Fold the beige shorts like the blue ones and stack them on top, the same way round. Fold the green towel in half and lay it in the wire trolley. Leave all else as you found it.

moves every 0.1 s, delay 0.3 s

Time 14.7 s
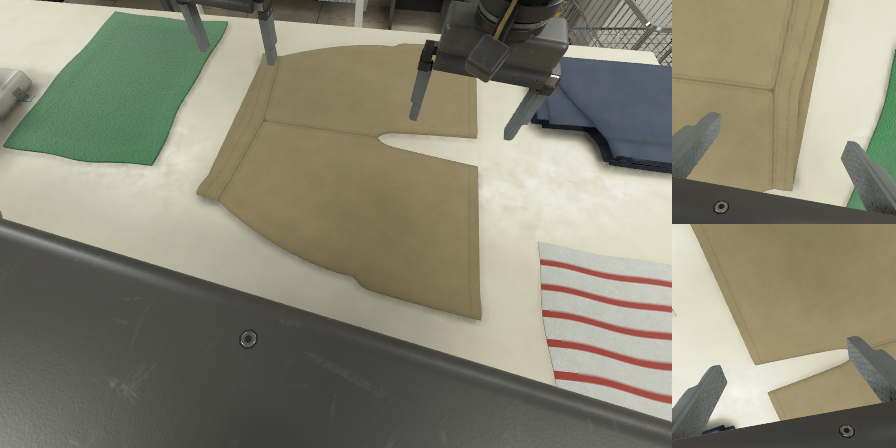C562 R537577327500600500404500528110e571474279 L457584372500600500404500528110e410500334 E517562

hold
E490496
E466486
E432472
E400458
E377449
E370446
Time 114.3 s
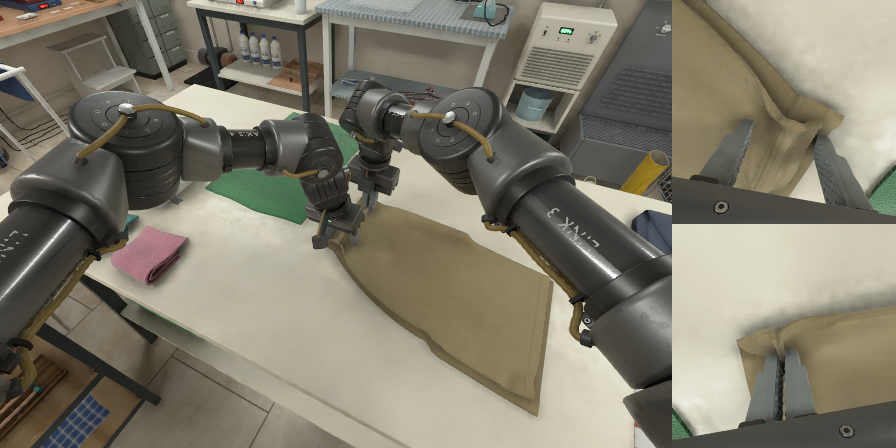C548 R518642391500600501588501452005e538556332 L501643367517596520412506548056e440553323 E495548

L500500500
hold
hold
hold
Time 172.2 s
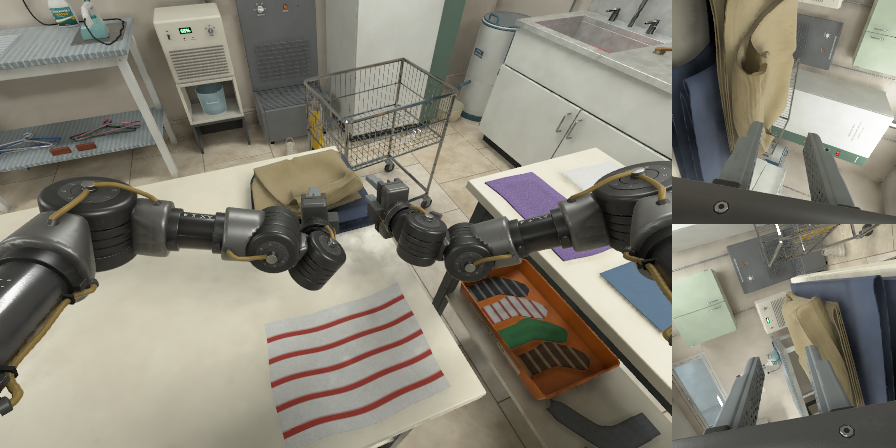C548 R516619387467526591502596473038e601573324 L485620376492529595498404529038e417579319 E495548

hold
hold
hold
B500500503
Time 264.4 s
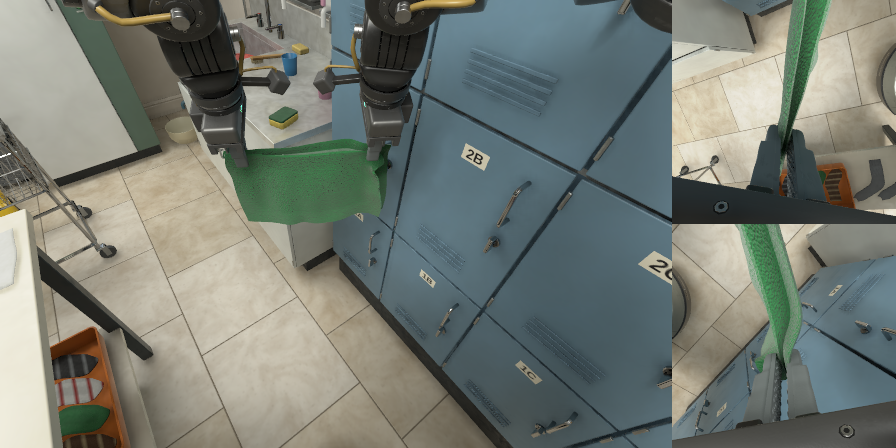C548 R513586369497597525491475596008e567506323 L456586364498597525509525404008e412505308 E495548

B542503563
B539503557
R502498498 L501499499 B536503554
L501499499 B532503549
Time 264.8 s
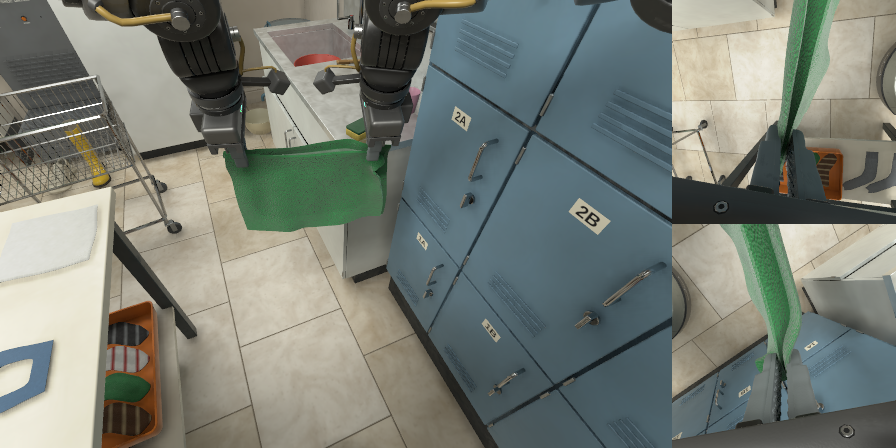C548 R513586369498597525491475596008e565506326 L456586364498597525509525404008e410505308 E495548

B528502540
B524502532
R502499498 B520502527
L502499499 B515501520
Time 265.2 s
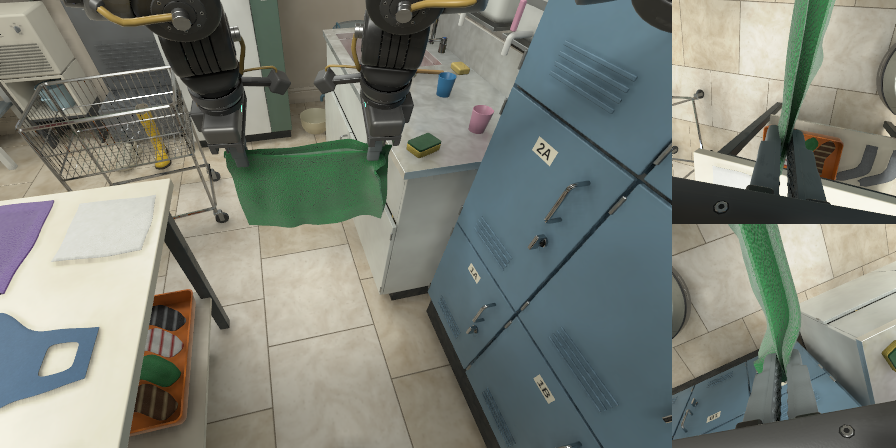C548 R513586369497597525491475596008e568506323 L456586364498597525509525404008e412505308 E495548

B511501514
R503499498 L502499499 B506501509
hold
B503501502
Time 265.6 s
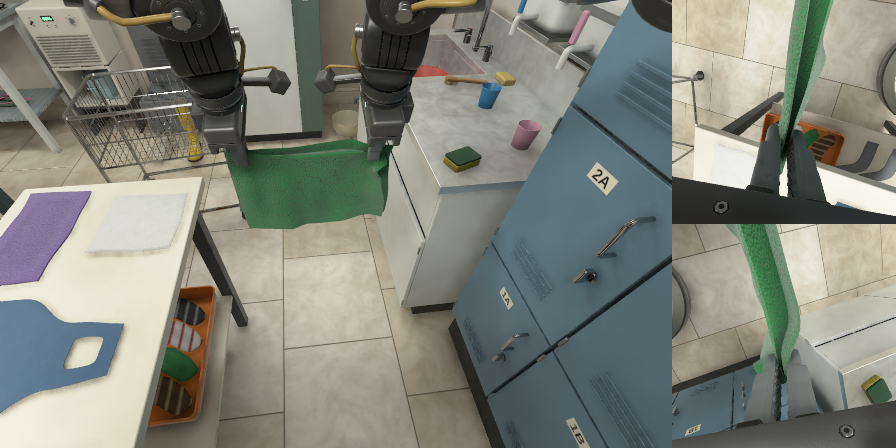C548 R513586369498597525491475596007e568506324 L457586364498597525509525404008e412505308 E495548

B509501503
B515501501
R498502504 B520501497
B526501494
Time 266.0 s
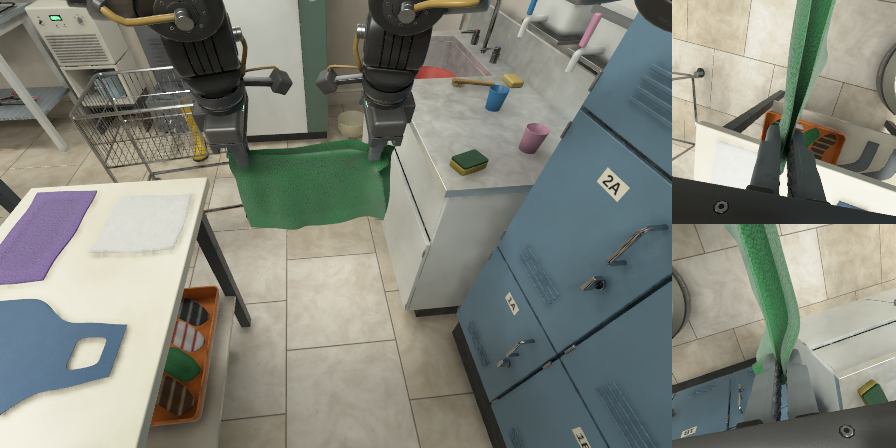C548 R514586369497597526491474596007e567506325 L457586364498597525509526404008e412505310 E495548

B532501492
B536500490
B541500489
B545499489
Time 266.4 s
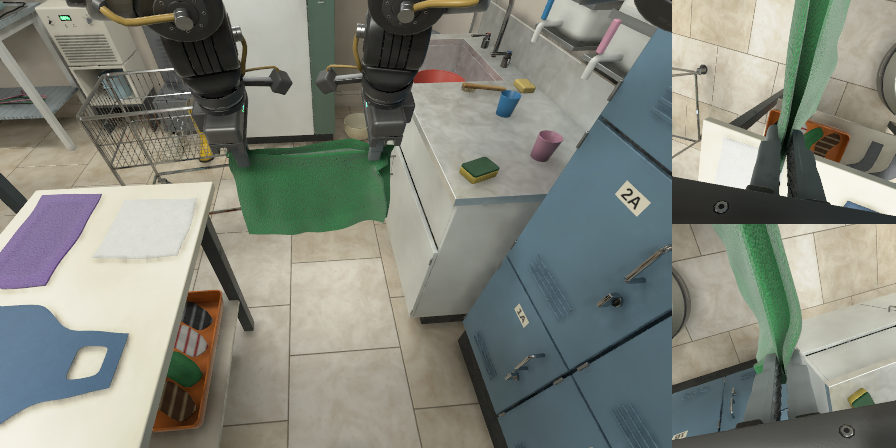C548 R514586369498597526491474596007e568506323 L457586364498597525509525404008e413505309 E495548

B551499490
B554499491
B557499493
B560498493
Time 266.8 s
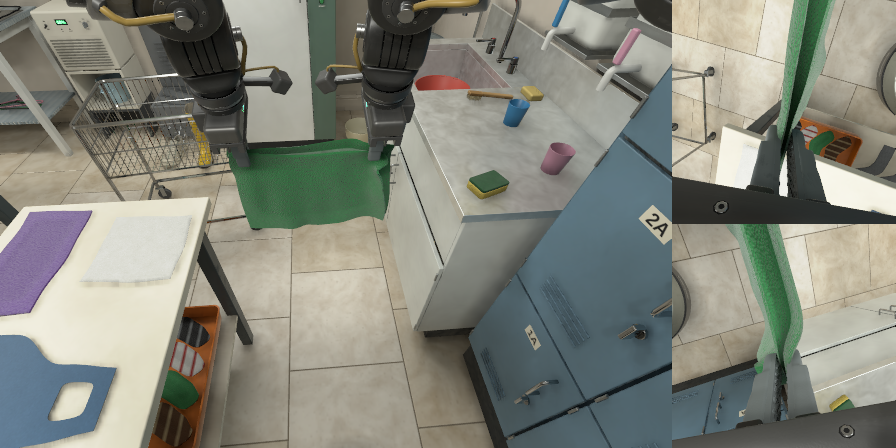C548 R513586369497597526491474596007e568506324 L457586364498597526509526404008e412505309 E495548

L500499499500500500500 B564498494
L500500500 B566498496
B568498498
B570498499
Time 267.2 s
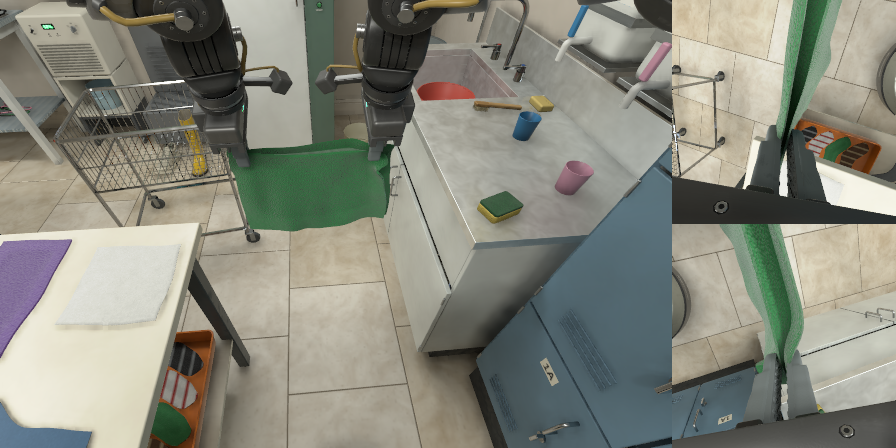C548 R514586369498597526491474596007e568506327 L457586364498597525509525404008e412505312 E495548

B572498500
B571498501
B571499502
B571499503
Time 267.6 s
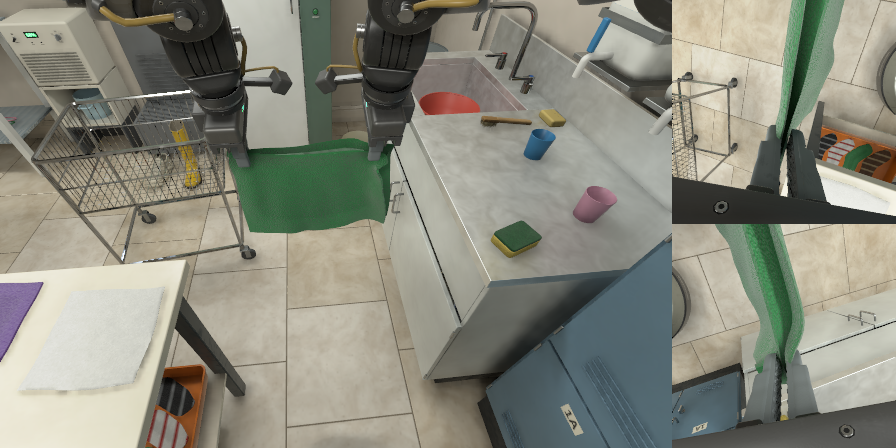C548 R514586369497597525491474596007e568506327 L457586364498597525509525404008e412505313 E495548

B570499502
B569499502
B567499503
B565499502
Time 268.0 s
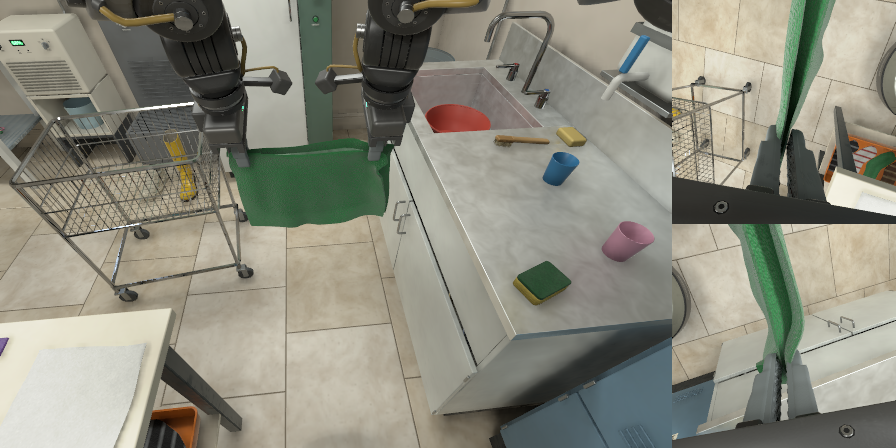C548 R514586369497597525491474596007e568506327 L457586364498597525509525404008e412505312 E495548

B562499502
B560500502
B556500502
B553500501
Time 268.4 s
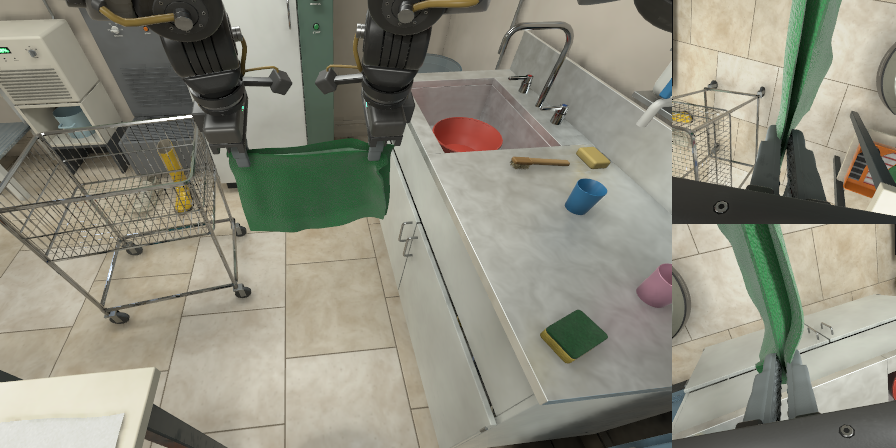C548 R514586369497597525491475596008e568506326 L457586364498597525509525404008e412505312 E495548

B549500500
B545500501
B540500501
B535500500
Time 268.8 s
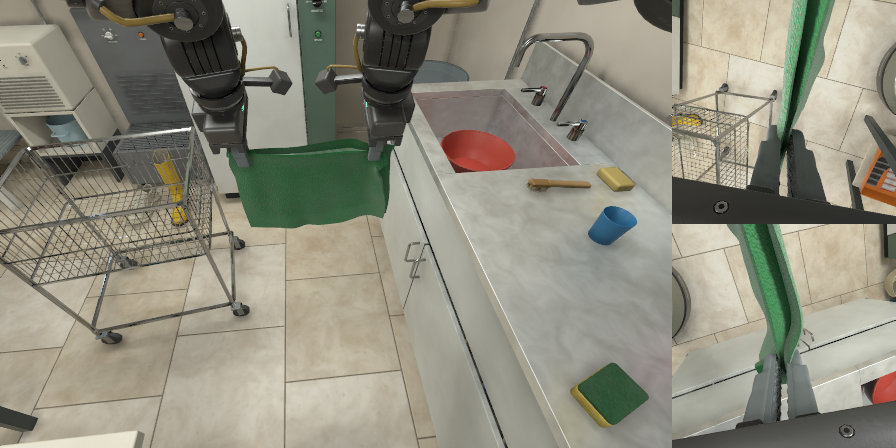C548 R514586369497597525491475596008e568506325 L457586364498597525509525404008e412505311 E495548

B529500500
B524500500
B519500500
B514500500
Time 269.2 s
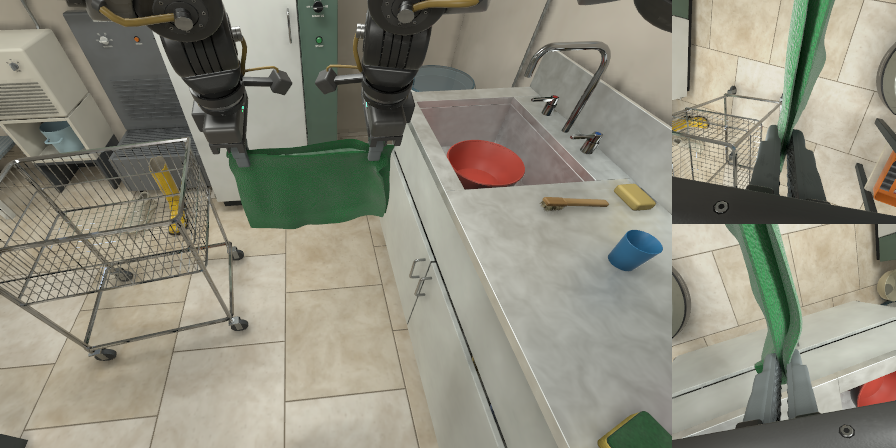C548 R514586369497597525491475596008e568506324 L457586364498597525509525404008e412505309 E495548

B508500500
hold
hold
hold
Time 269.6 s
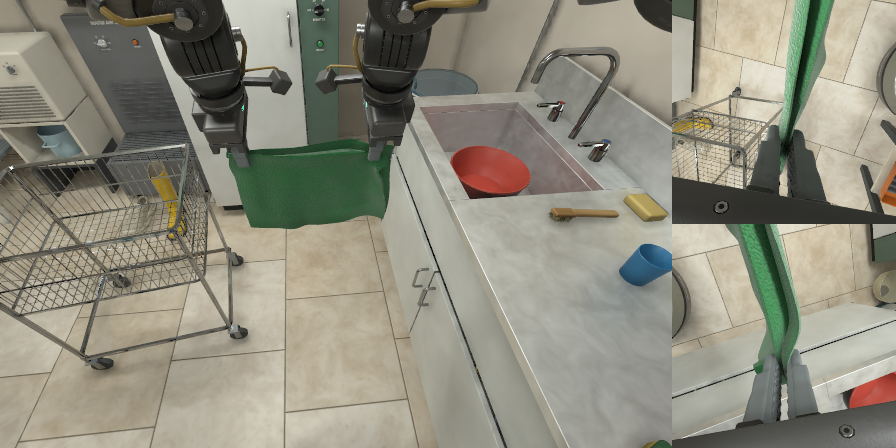C548 R514586369497597525491475596008e568506323 L457586364498597525509525404008e412505308 E495548

hold
hold
hold
hold
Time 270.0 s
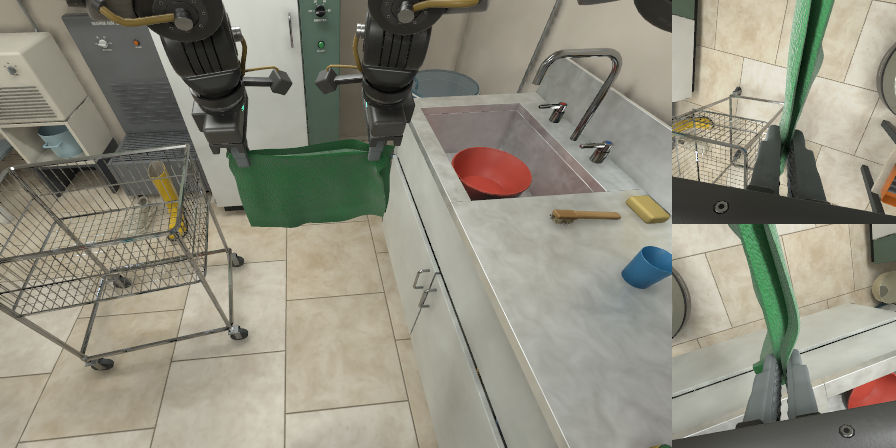C548 R514586369497597526491474596008e568506324 L457586364498597525509525404008e412505309 E495548

hold
L500499499500500500500
hold
hold
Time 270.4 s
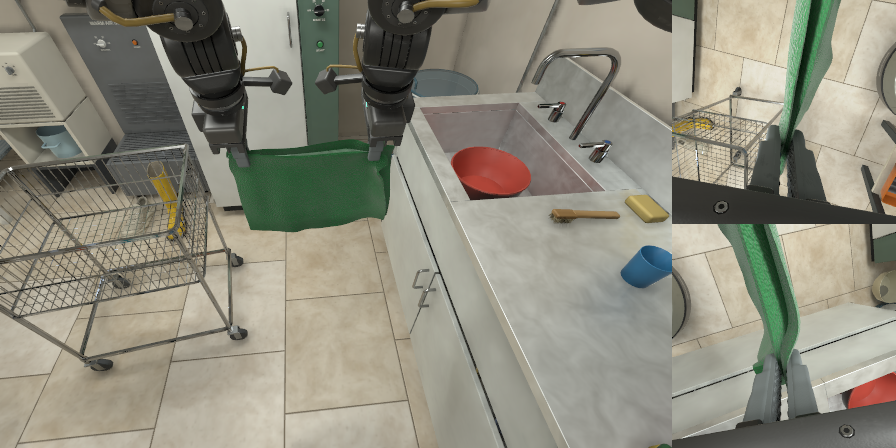C548 R514586369497597525491474596008e568506323 L457586364498597525509525404008e412505308 E495548

hold
hold
hold
hold
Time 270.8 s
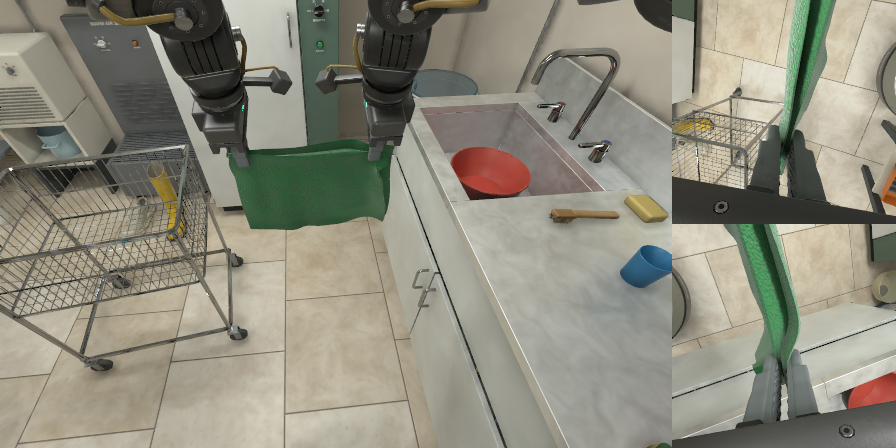C548 R514586369497597525491474596008e568506323 L457586364498597525508525404008e412505308 E495548

hold
hold
hold
hold
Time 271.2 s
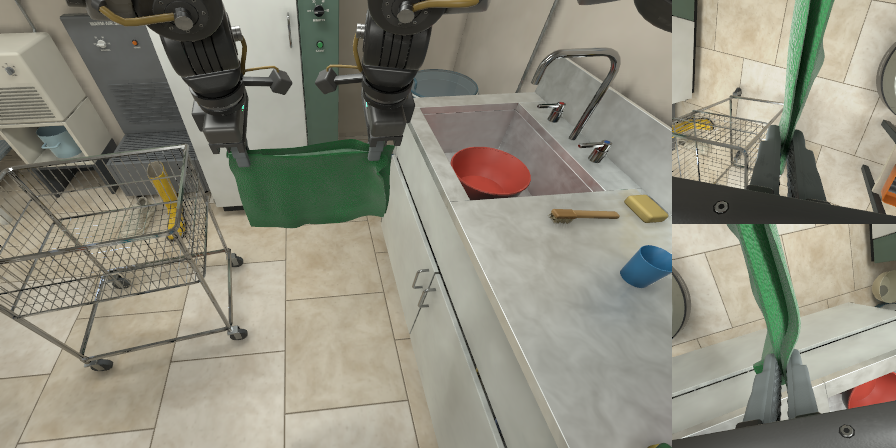C548 R514586369497597525491474596008e568506323 L457586364498597525508525404008e412505308 E495548

hold
hold
hold
hold
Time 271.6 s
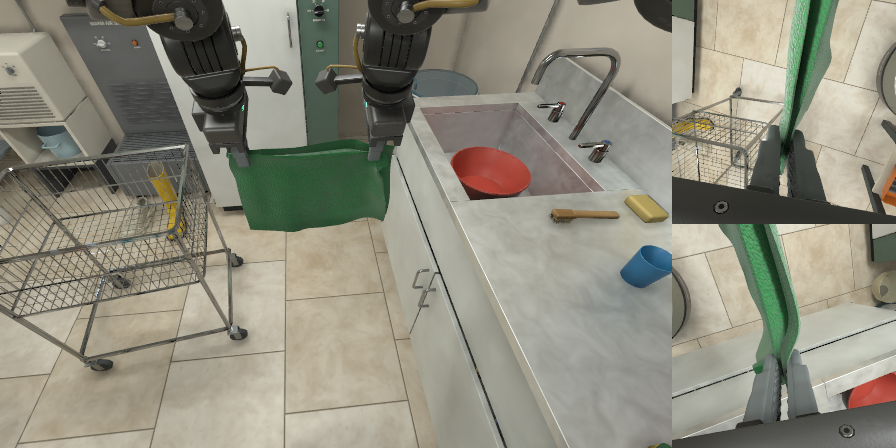C548 R514586369497597525491474596008e568506323 L457586364498597525508525404008e412505308 E495548

hold
hold
hold
hold
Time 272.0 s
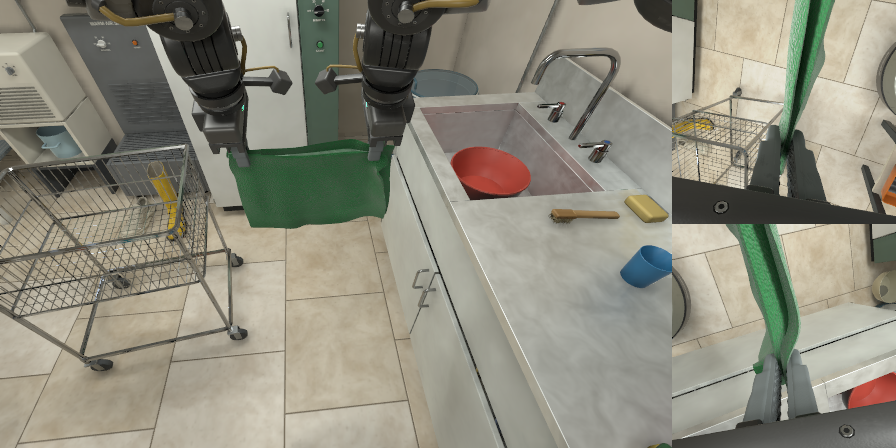C548 R514586369497597525491474596008e568506323 L457586364498597525508525404008e412505308 E495548

hold
hold
hold
hold
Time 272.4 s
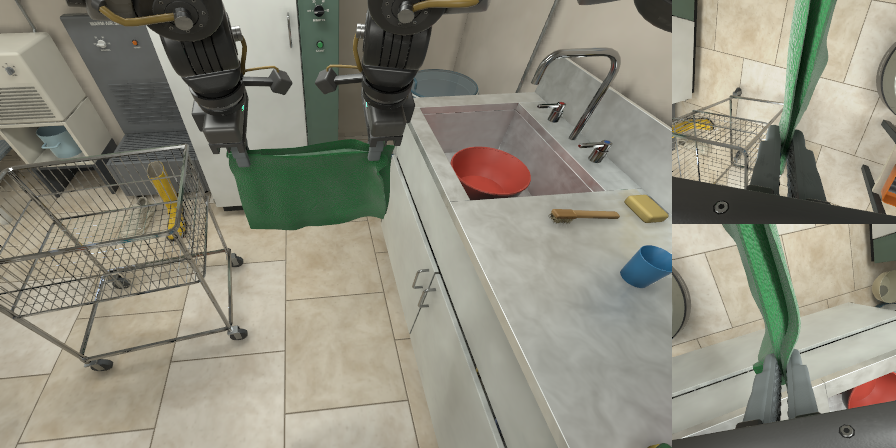C548 R514586369497597525491474596008e568506323 L457586364498597525508525404008e412505308 E495548

hold
hold
hold
hold
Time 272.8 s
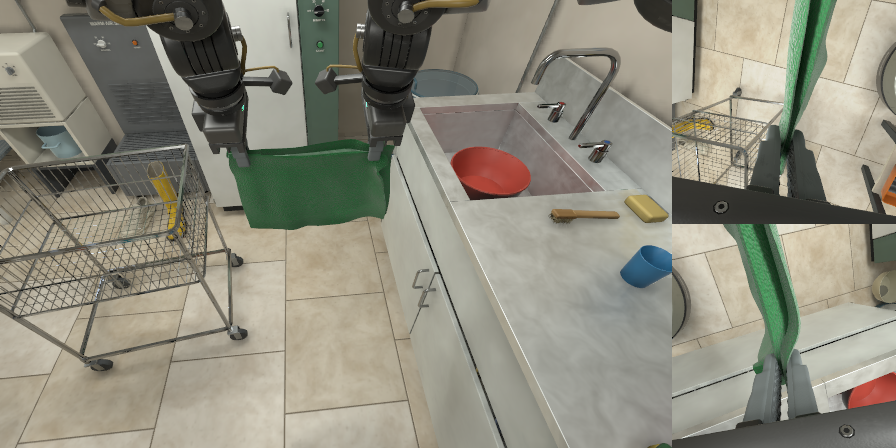C548 R514586369497597525491474596008e568506323 L457586364498597525508525404008e412505308 E495548

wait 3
B502500500
B506500500
B511500500
B516500500
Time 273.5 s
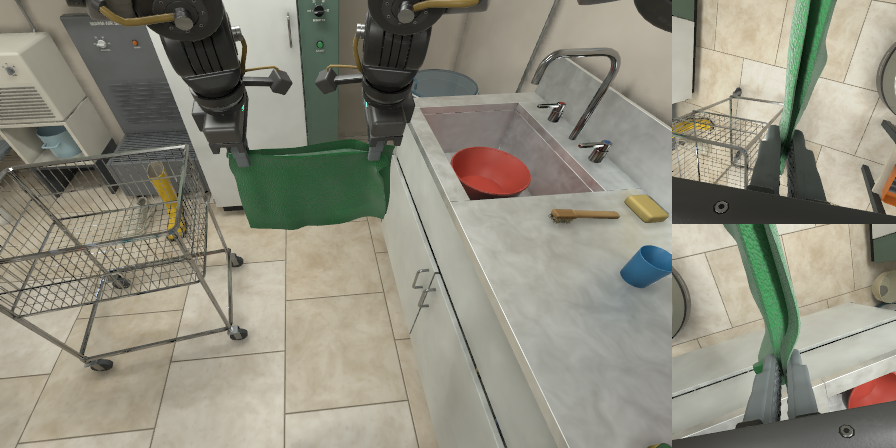C548 R514586369497597525491474596008e568506323 L457586364498597525508525404008e412505308 E495548

B522500501
B527500501
B532500501
B537500500
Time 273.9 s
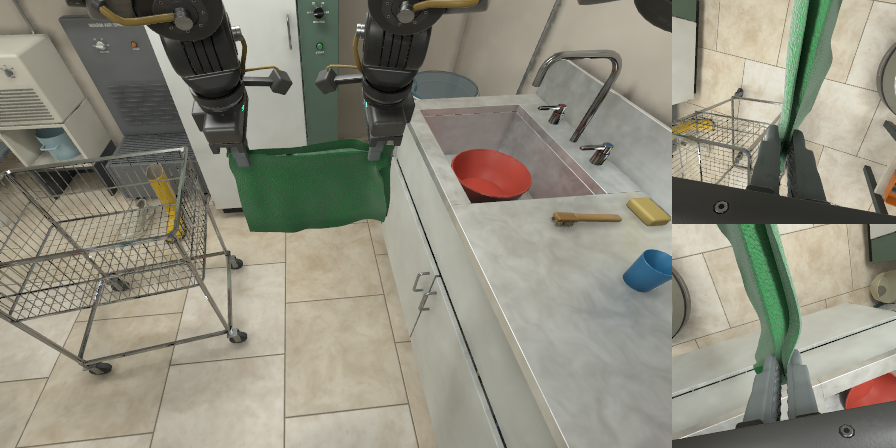C548 R513586369497597526491474596008e568506325 L457586364498597525508525404008e412505310 E495548

B541500500
B545500500
B550500500
B553500500
